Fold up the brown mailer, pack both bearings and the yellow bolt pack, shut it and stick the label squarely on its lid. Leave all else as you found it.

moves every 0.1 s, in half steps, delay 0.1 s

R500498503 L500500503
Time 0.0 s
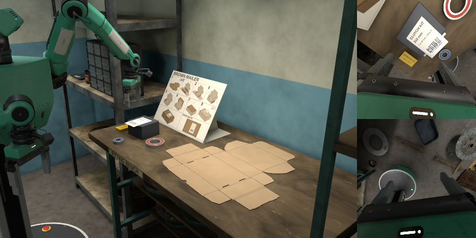C520 R399622459501600500469501405110e313583424 L443627652500600500468500405110e398507603

R500494503 L500494503
R497482503e503484500 L498482501e502486499
R497466503e503466500 L497468503e504468502
R497452503e503456500 L497456503e503460500
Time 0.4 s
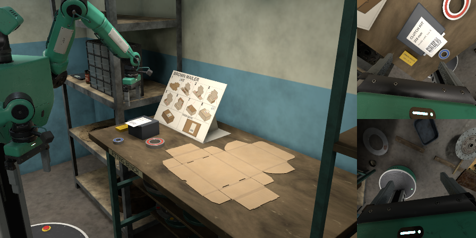C520 R399618459501600501469501405110e313579424 L443623652500600500468500405110e398503603

R498444504e506458500 L498448504e496460493
R500450503e506460500 L500450503e498462494
R498458501e504460499 L498460501e503462497
R498458501e503460500 L498462501e504462499
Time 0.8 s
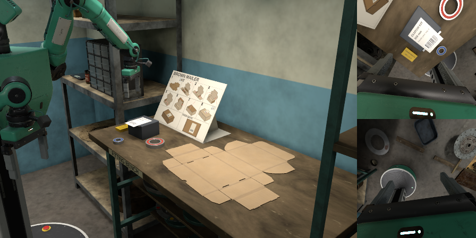C520 R399608460501600501469501405110e313570424 L443612652500600500468500405110e397494602

R500456503e503460500 L498458504e504462499
R498456504e503458500 L498458504e504460499
R497456503e503458500 L500458503e504460499
R498462501e503460500 L498464501e507462502
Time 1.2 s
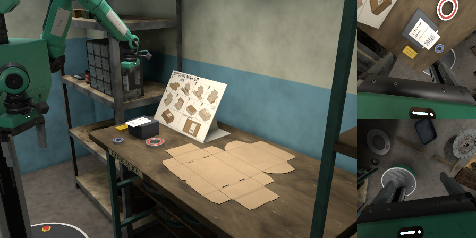C520 R399598460501600501469501405110e313561424 L443603652500600500468500405110e397485602

R500476503e503468500 L498478501e511470504
Le510488502
hold
L498498504
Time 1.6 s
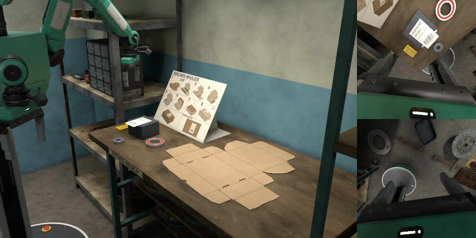C520 R399596460501600501469501405110e313557424 L444601652500600500468500405110e399481603

hold
hold
B501500500
B507498500
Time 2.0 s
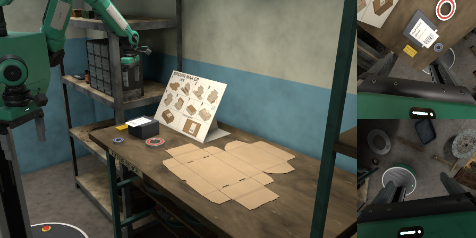C520 R399596460501600501468501405110e313557424 L443601652500600500468500405110e398481603

B517496500
B527494500
B536492500
B543489500
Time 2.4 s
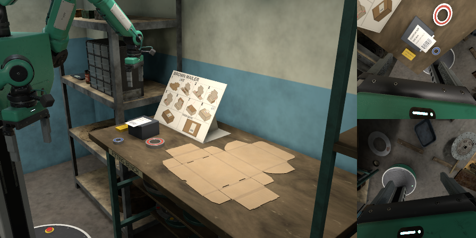C520 R408596454501600501469501405110e323557418 L453601647500600500468500405110e408481597

R498498501 B549488500
B553488500
B556487500
B555486501
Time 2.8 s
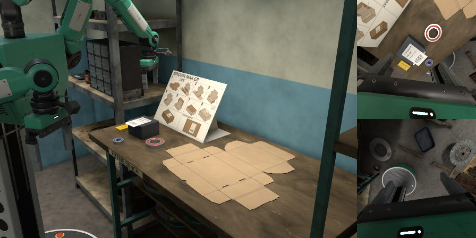C520 R428596441501600501468501405110e343557406 L473601634500600500468500405110e428481585

B554487501
B551488500
B546489500
B539491500
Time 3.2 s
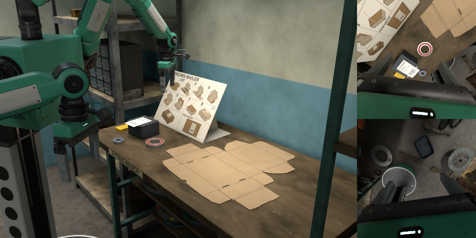C520 R448596429501600501469501405110e362557393 L493601622500600500468500405110e447481573

B531493500
B521495500
B511497500
hold
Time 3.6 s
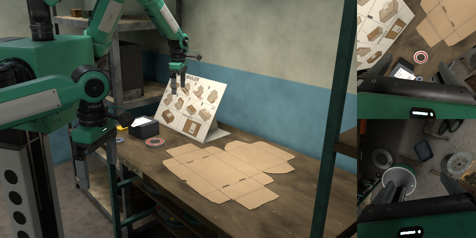C520 R457596424501600501469501405110e371557388 L501601617500600500468500405110e456480568

hold
hold
hold
hold
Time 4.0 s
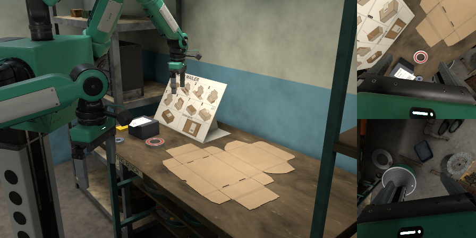C520 R456595424501600501469501405110e371557388 L501601617500600500468500405110e456481568

B500500505
B501500519
B502499536
B502499549
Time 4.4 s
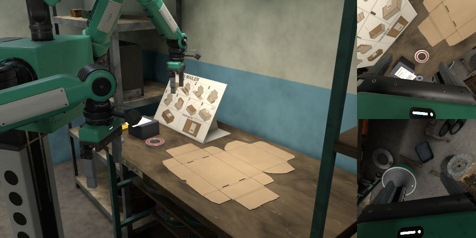C520 R464596429501600501474501403110e381557388 L497600624500600500474500403110e455481572

B502499553
B502500548
B501500534
B500500516
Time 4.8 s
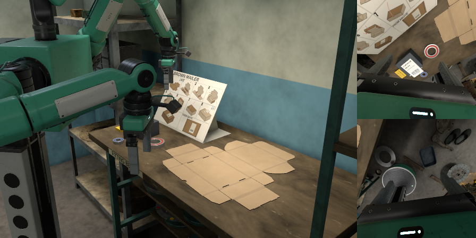C520 R482596443500600501488501401110e404557390 L487601641500600500488500401110e452481583

hold
hold
R498498501
hold
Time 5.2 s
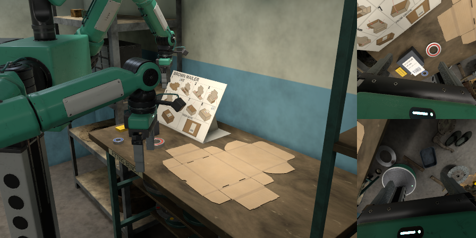C520 R481596443501600501488501401110e405557391 L486601641500600500488500401110e452481583

hold
hold
hold
hold
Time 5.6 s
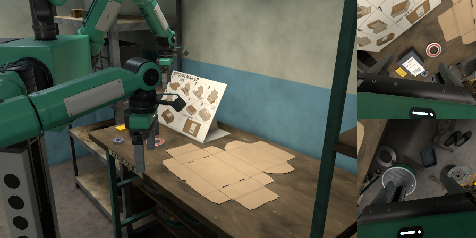C520 R481596443501600501488501401110e405557391 L486601641500600500488500401110e452481584

hold
R494510526512520511500 L508496559516496494500
R490524550525540523500 L517490616531494490500e531516518
R494528558529548531500 L522480641538494489500e535520523
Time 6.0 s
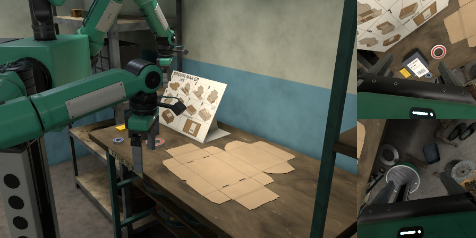C520 R480598448493599511473508404110e407558391 L488599653504599511490512401110e455482586

R496526561528552534500 L520470648545494491500e537526513
R498524562528556539500 L515454650552494493500e539532503
R501520562526558543500 L509438650556496495500
R506518566524558547500 L505422648558500498500
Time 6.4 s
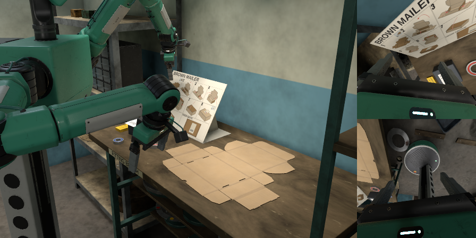C520 R480604461475589538433512426110e414561393 L492590685508589546496546411110e463488588

R511516569524560550500 L501406643562502502500
R517512572522562554500 L499386635566502507500
R521510574521560556500e533518514 L498368622569502510500
R528512576519558557500 L502352601570502514500
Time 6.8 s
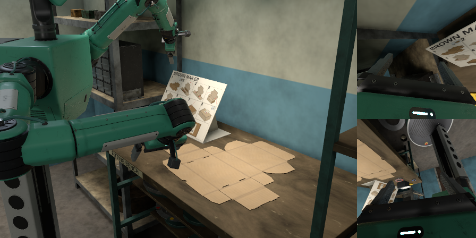C520 R484607477466567566407488464110e421566396 L493567714506558581492581442110e472499585

R533512579518558558500 L502342580572504520500
R537516584519556560500 L505330556574504526500
R541518586519554557500 L512326532574502529500
R542522590520554554500 L521324503577502532500
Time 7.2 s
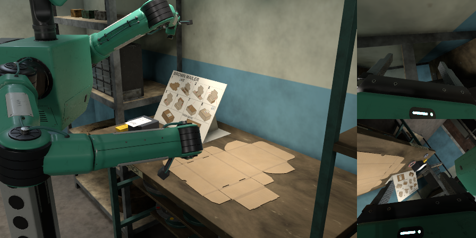C520 R493611494473542587414449498110e428573400 L494532727502511599474596490110e484521580

R542526593520552551500e525538521 L529326478579500538500
R539528595520550548500 L537336451577496542500
R539530595519550547500 L546350427577494545500
R535532594518550545500 L552366404580490548500
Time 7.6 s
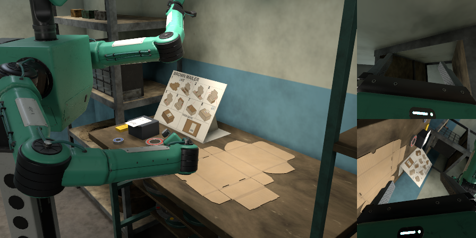C520 R503618514496521598444419515110e433582405 L502497717506457590447575540110e493555582

R531530589516548544470 L558384386580488551500
R529530583515548542500 L567408372581484552500e489686617
R526530577515546542500 L573428360582480551500e475672644
R524530569513544544500 L580456353582480551500e460648654
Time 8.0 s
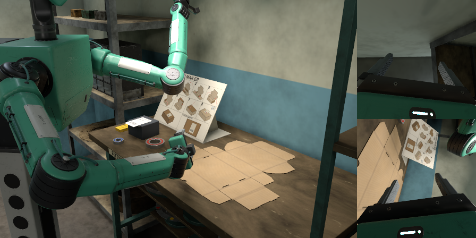C520 R510625532525513596482403518080e437593411 L516475691522419554422518559110e492591603

R523528562512544545500 L582478346584478552500e449616666
R521528553512542548500 L584502345584476549500
R520530546511540551500 L584524345586478545500
R520532539511536553500 L583544348587480544500
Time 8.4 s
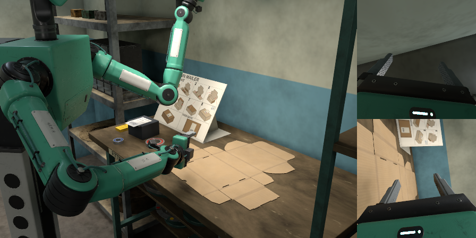C520 R515632544547518586523403508080e440603419 L535474658549413507418457537110e481609636

R520534536511534553500 L582560352587480541500
R522534532510532555500 L577576359586484537500
R520534527511530556500 L572588363587486534500
R518532527510530555500 L563594370586492530500
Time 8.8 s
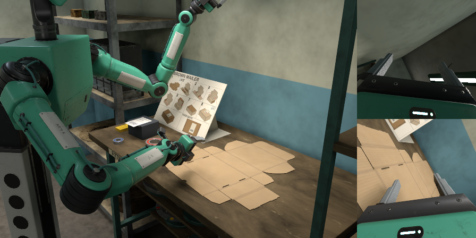C520 R520640551556534576561422490080e447606427 L552489628572439468433427488110e469602668

R516532525510528555500 L559602374586496527500
R515526524510528552500e533502542 L552606382585500523500
R512524524510528552500e531502542 L545610383584506518500
R508522522509526550500e531498542 L539614385582512517500e532430488
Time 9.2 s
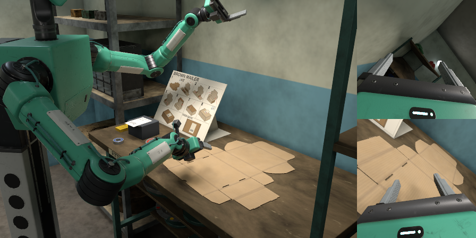C520 R524647557554551567583454469080e454607436 L565512602580481443445439444110e466580682

R510518521506524547500 L535616387578516515500e547450463
R507516520503524544500 L530622390577522513500e554464446
R504512517504524541500 L525630400574526513500e555472438
R500508516504524539500 L518638414570528514500
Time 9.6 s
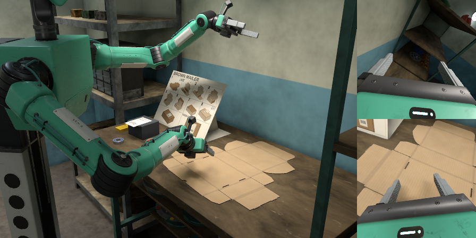C520 R526651562545566561586485452080e460606445 L573539579570525433439471426110e477571672

R499508514503522534500 L515644427567528514500
R498520510500512521500 L510650444564528517500
R498536501500504506500 L507656462560528518500
R496544498 L503662482557528520500e529504441
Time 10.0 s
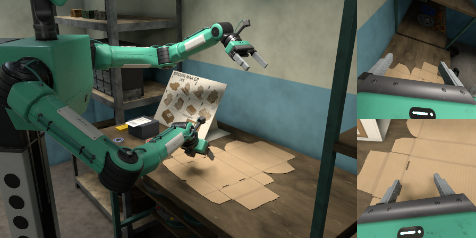C520 R526656564540572557582500443080e461608450 L576573567550563441425497433110e485571658

R496544498 L500662503552526521500e526504447
R497530500 L494658526548524522500
R499518498500500500500 L490656547545522525500
R499512498 L487648566540518526500
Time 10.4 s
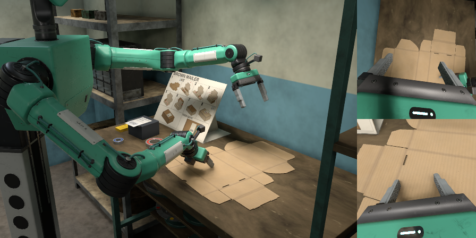C520 R526662564540571558582500443080e460611451 L576608571527588462414504450110e489574649

L484644580539514527500
L481632592535512526500e503522482
L477622606532510525500
L472606615531508524500
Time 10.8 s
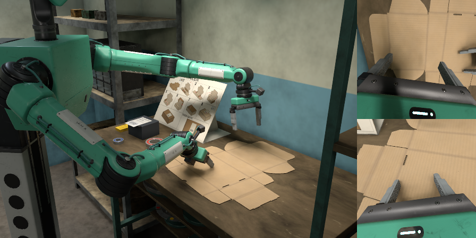C520 R526662564540571558582500443080e459611451 L572638591505599485409498459110e489580647

L471592608527506522500
L482570568514502514500
L493548522505500506500
L500522500
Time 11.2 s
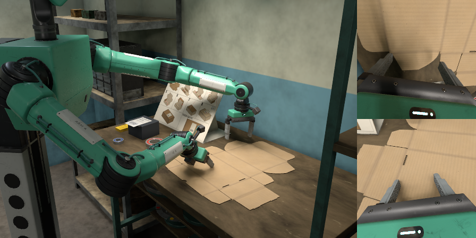C520 R526662564540571558582500443080e459611451 L568655606493600496408492461110e488585646

L499506496502500499500
hold
hold
hold
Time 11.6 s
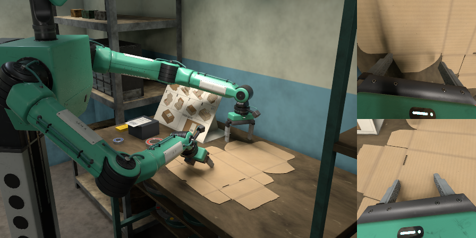C520 R526662564540571558582500443080e460611451 L568656606494600497408493461110e488586646

hold
L499496498
hold
L497496500
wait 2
